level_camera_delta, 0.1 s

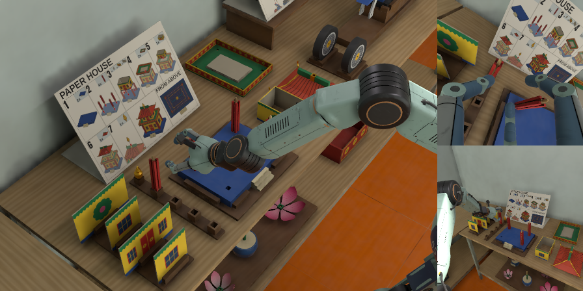R -101 1218 1124, -65 57 51, 62 0 79, 56, tips 0 -36 147, 31 18 147, -31 18 147. Base. Camera 1394, 0 72 69, 100 0 0

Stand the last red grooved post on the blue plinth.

R469509496500500501501t500500500i500500500m500500501
